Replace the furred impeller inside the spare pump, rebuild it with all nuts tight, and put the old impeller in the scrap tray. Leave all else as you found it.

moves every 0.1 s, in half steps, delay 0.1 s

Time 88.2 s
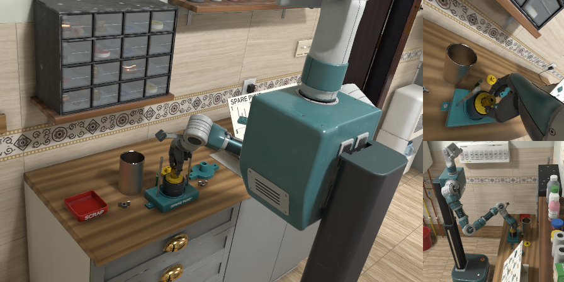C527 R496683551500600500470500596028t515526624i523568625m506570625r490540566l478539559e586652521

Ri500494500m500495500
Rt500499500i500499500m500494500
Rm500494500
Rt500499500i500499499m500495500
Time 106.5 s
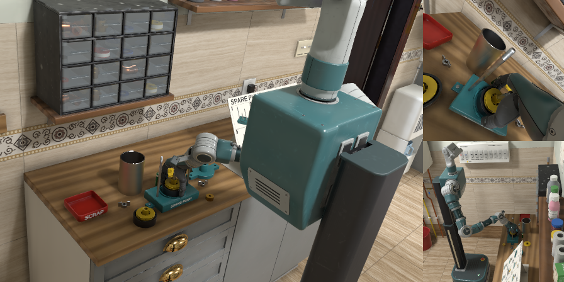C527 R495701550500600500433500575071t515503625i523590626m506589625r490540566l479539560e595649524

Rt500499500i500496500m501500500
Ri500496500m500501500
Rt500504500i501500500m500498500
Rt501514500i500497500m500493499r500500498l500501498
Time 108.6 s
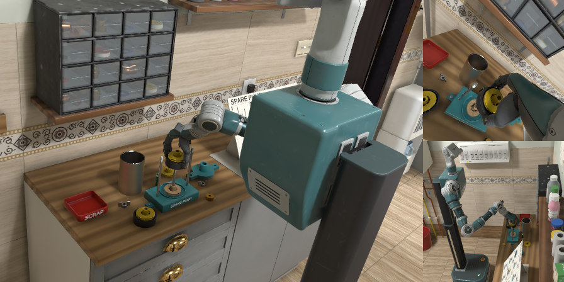C527 R495672550500600500433500575065t515507625i524586626m506586625r490542556l478542551e594642532

R593488464
R601502468
R598524486
R588544505
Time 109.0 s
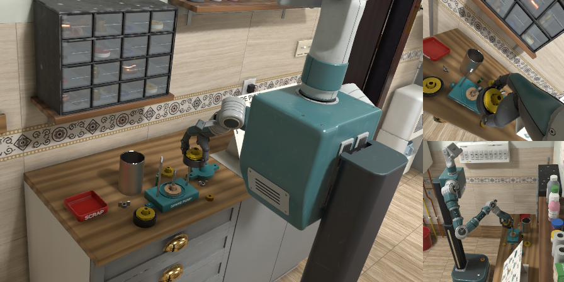C527 R511667545499600500433499575065t515507625i524586626m506586625r490543556l478542551e609639531

R568564532
R550574550
R539580562
R534580563e527480498
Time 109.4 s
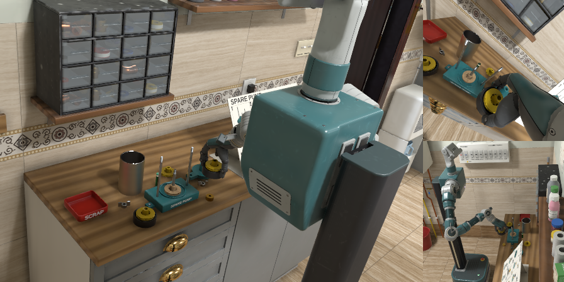C527 R526679550500600500433500575065t515507625i524586626m506586625r490543556l478542551e626632528

R534580563e517486499
R534578563
R535576560
R531570555
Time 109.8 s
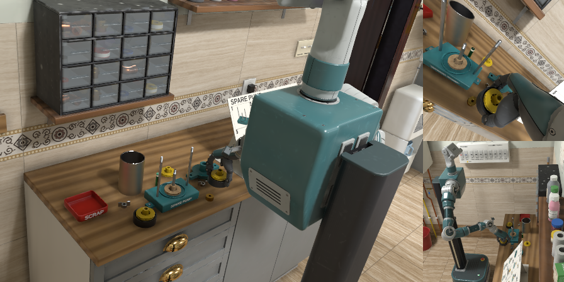C527 R533695563500600499433500575065t515507625i524586626m506586625r490543556l478542551e630630527

R523554543
R516536528
R509518514502500499500
hold
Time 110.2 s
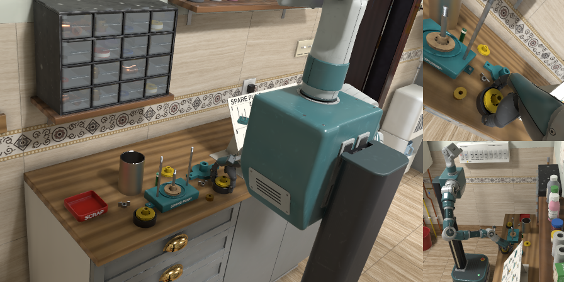C527 R538707572500600499433500575065t515507625i524586626m506586625r490543556l478542551e629631527

hold
hold
Rt500511500i499495500m500494500
Rt499500500i500499500m500499500
Rt500499500i500501500m500501500
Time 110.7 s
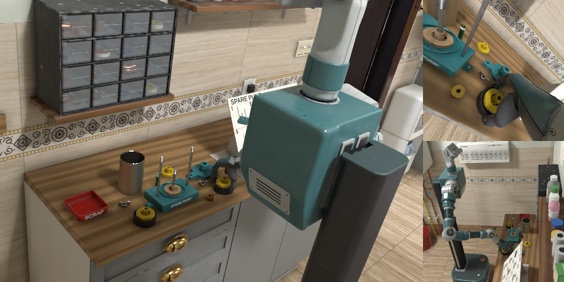C527 R539708573500600500433500575065t515506625i524586626m506587625r490543556l478542551e628631526

Rt500499500i500502500m500502500
Rt500499500i500503500m500502500
Rt500498500i500503500m500503500
Rt500493500i500508500m500508500r500500503l500498502
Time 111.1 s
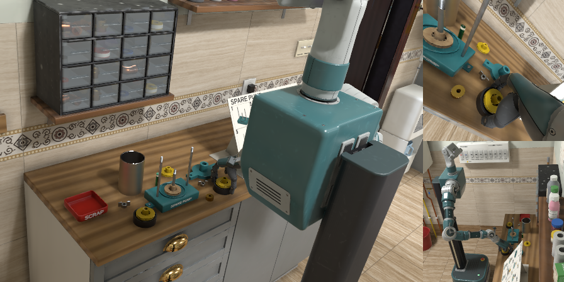C527 R539708573500600500433500575070t515504624i524588626m506589626r490543556l478542551e628631526

Rr500499504l501498503
Rr500498507l501498506
hold
R500490497i500501500r500500503
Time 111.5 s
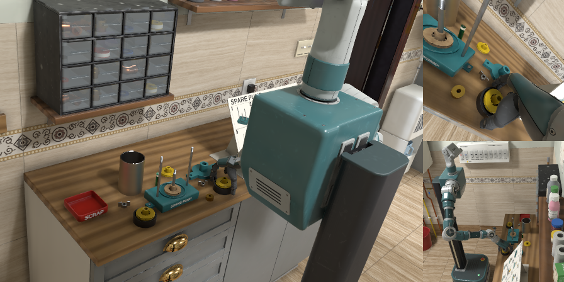C527 R539708573500600500433500575084t515497624i524596626m506596626r490541560l479540555e628631526

R499472496r500500502l500500502
R489448491t500505500i500495500m500495500r500500503l500500502
R473424483t500511500i500489500m500489500
R451416473t500511500i500489500m500488500
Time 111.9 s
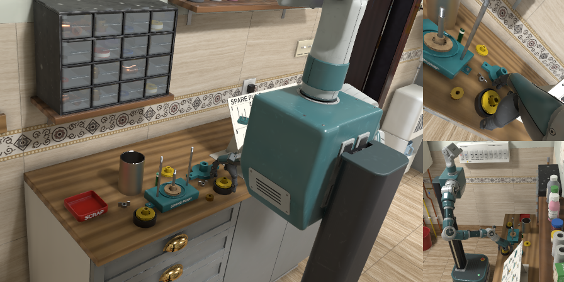C527 R538703573500600500433500575083t515498625i524595626m506596626r490541565l479539559e630629527

R431422461t500511500i500489500m500488500
R419432453t500511500i500489500m500488500
R414436450t500510500i500489500m500488500
R415436451t500510500m500494500
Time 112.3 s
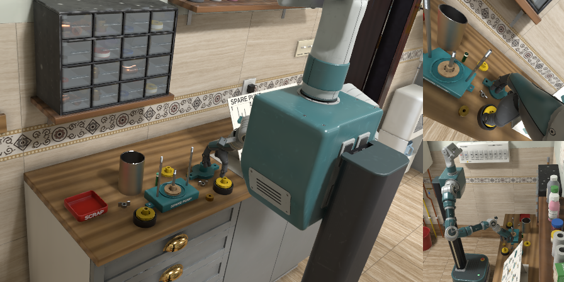C527 R526688566500600500433500575053t515512625i524580626m506580626r490541566l479539559e624631530

R414438450t500508500i500494500m500495500e423526515
R414442450t500501499i500497499m500497499
R411444450t501505499i500494499m500494499r500500498l500500499
R422468453t501510498i500491499m500491498r500500497l501500497
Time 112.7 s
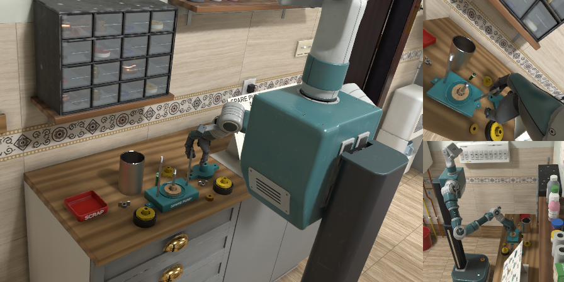C527 R509676558500600500434500575035t515522624i523573626m506571625r490541566l479539559e608637533

R439504465t501512498i499492499m500493498r500500497
R464540478t499498501i500503501m500504501r500500502l500500502
R484558490r500500502l500500502
R496564495501500502500r500500502
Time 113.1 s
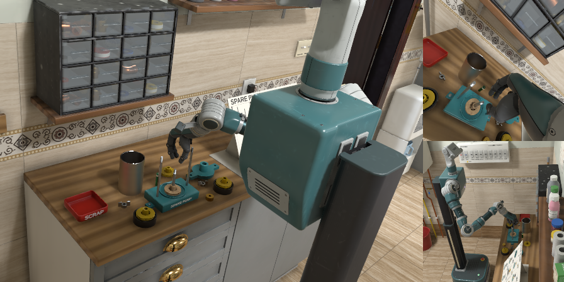C527 R496675551501600500433501574020t516530623i523565625m506565624r490541564l479539557e594642532

R500566497l500500501
R502568496t500499500
R500568497e507512486
R500562497
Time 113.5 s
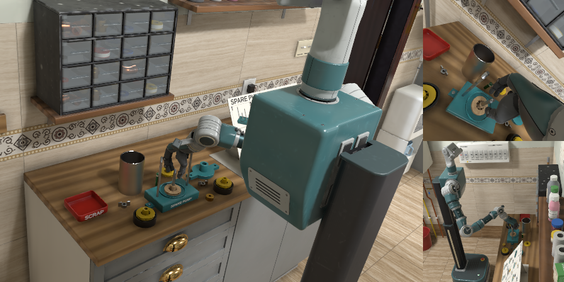C527 R495688550500600500433500574032t515524624i523570626m506571625r490541566l479539560e595646528

R499554498
R500538497
hold
hold
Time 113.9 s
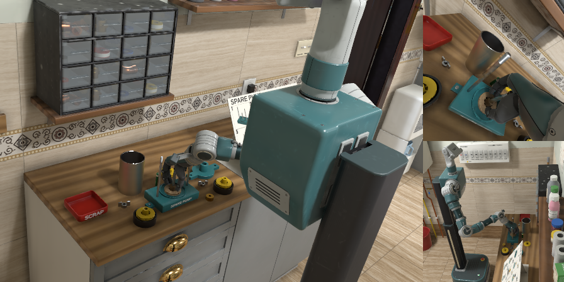C527 R495699550500600500433500574032t515524624i523570626m506571625r490541566l479539560e595648525

R500498497
Rt500505500i500494500m500495500
hold
Rt500505500i500493500m500494500
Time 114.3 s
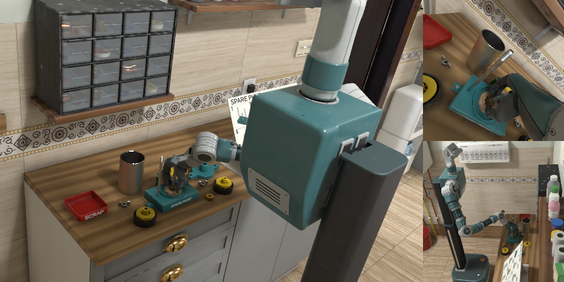C527 R495700550500600500433500574027t515526624i523567626m506568626r490541566l479539560e595648525

Rt500504500i500493500m500494500
Rt500504500i500493500m500494500
Rt500504500i500493500m500494500
Rt500505500i500493499m500494500
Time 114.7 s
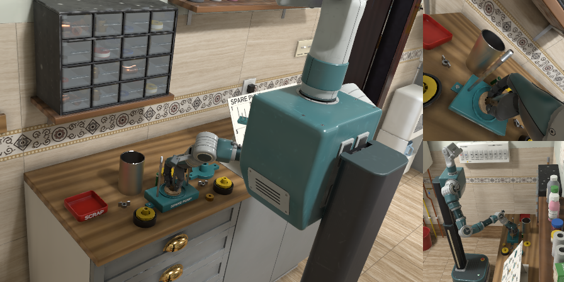C527 R495700550500600500433500574014t515531625i524559626m506561626r490541566l479539560e595648525

Rt500502499i500496499m500498499
Rt501508498i499495498m500497498r500500499l500500499
Rt502514495i498493497m499495496r500500497l501500497
Rt502515495i498492497m499493497
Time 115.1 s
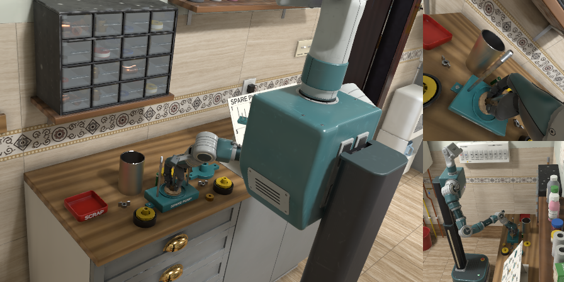C527 R495700550500600500433500574012t515532624i524557626m507560626r490541565l478539559e595648525

Rt502515495i498491497m499492497r500500497l501501497
Rt501514496r500500497l501500497
Rt501509498i499493498m500494498l500500498
Rr500500497l500500498
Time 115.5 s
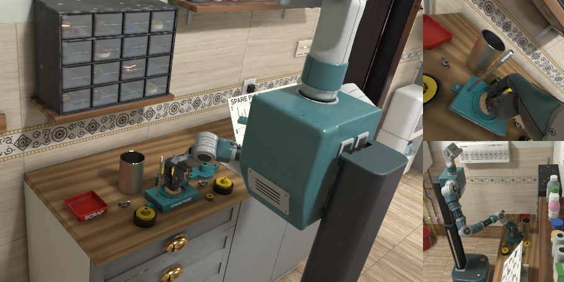C527 R495700550500600500433500574010t515533624i524557626m506559625r490540561l479540555e595648525

R500496497i499494498l500500498
R500480497t501510497r500501497l500501498
R500462497
R500442497
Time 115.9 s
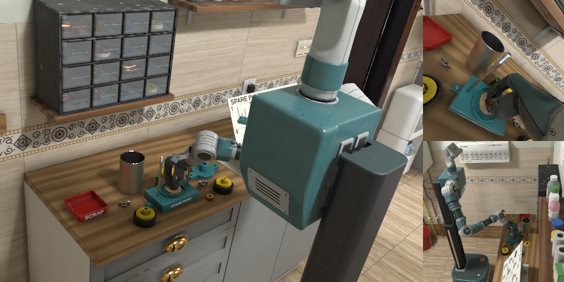C527 R495698550500600500433500574011t515532624i524557626m506559626r490541558l479540553e595648525

R500432497t501511497m500494497r499501498l500501499
R500426497
R500426497
R500426497e493478526
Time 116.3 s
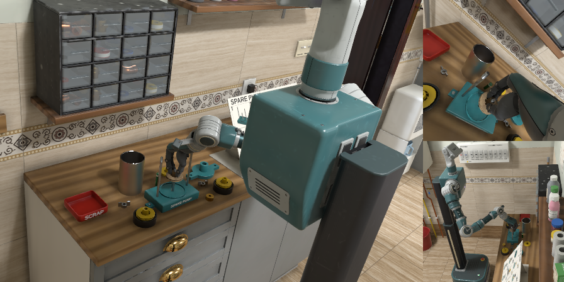C527 R495684550500600500433500574010t515533624i524557626m506559625r490542556l478541552e595646528

R500426494
R503430487
R507436471
R515458440
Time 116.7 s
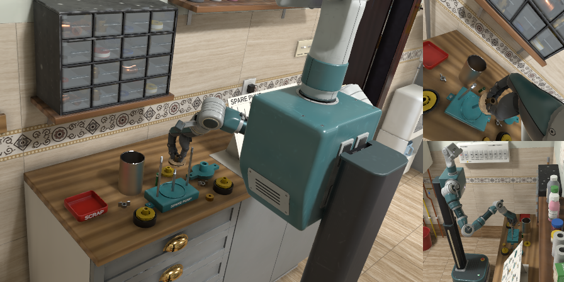C527 R496670549500600500433500574010t515532624i524557626m506559625r490542556l478541552e594642533

R522480411
R518504391t501512496i498493497r500501499l500501499
R503516388t501514496i498492497m500493497
R470534408t501515495e459532467
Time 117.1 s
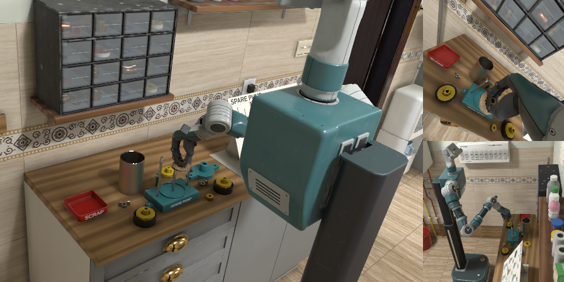C527 R499667532500600501433499574010t515532624i524556626m506559625r490542556l478542551e594644530

R438550432r500501500e440530466
R414562457e428526467
R408564468e426522465
R406562475e425516466
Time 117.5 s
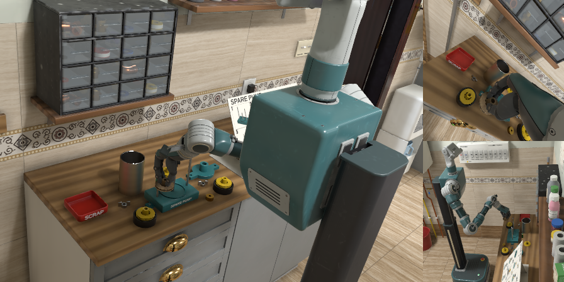C527 R486677520501600500433500574010t515533624i524556626m507559625r490543556l478542551e583651523

R406562475e426510465
R406562475
R410564477
R426574481
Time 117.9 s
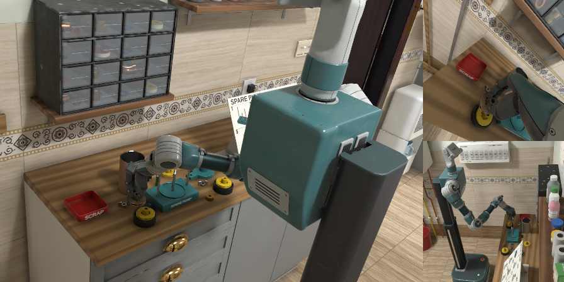C527 R467690515501600500433501574010t515533624i524556626m507559625r490543556l478542551e567653516

R447582487
R474574493
R492556496
R500530500
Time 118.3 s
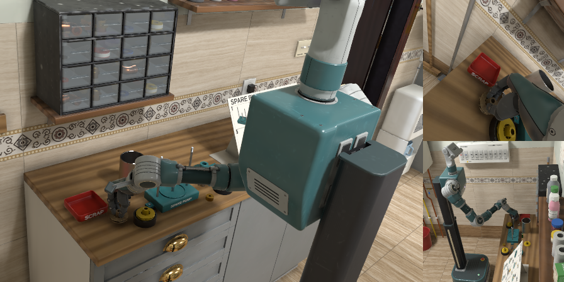C527 R458705513501600500433500574010t515533624i524556626m507559625r490543556l478542551e557654509

R502512499
Rt503514496m499492497
hold
hold
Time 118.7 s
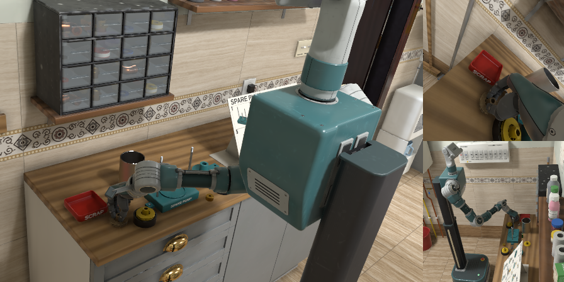C527 R458707513500600500433500574010t515533624i524556626m507559625r490543556l478542551e558655508

hold
hold
hold
R502500499
hold
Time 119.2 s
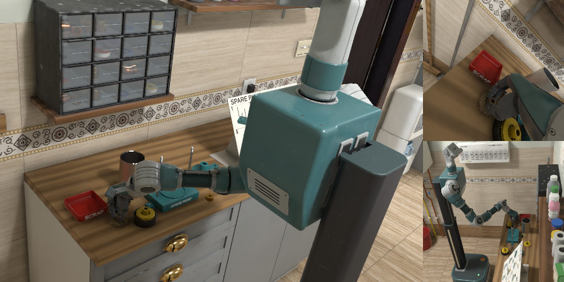C527 R458707513500600500433500574010t516532624i524556626m506559625r490543556l478542551e558655508

hold
Rt501515495
hold
Rt500508498i499496499m500496499
Rt501500500i500499500m500499500
Rt500499500i500501500m500501500
Rt500499500i500501500m500502500
Rt500498500i500502500m500502500
Rt500498500i500503500m500503500
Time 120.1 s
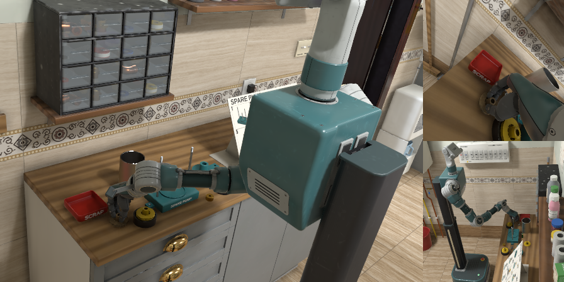C527 R458707514500600500433500574014t516530625i524558626m507561626r490543556l478542551e558655508

Rt500491499i500513499m500508499r500498504l501498503
Rt500489499i499513499m500509499l500499503
Rt499492500i499509500m500507500r500498507l500499503
Rt499499500i500502500l501497504
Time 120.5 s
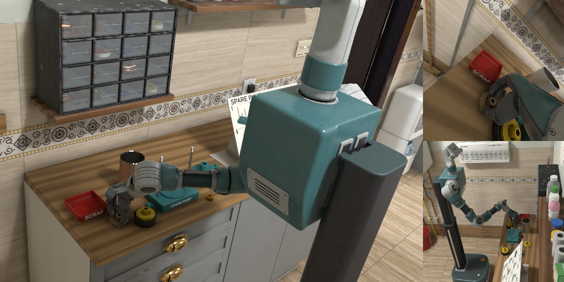C527 R458707514500600500433500574033t516521624i524570625m507569625r490541559l478541553e558655508

R500490497t500503500r500500504l501498504
R500472497t500503500r500500502e497494513
R499446498r500500502l500500502e495488519
R499418498l500500502e492486522
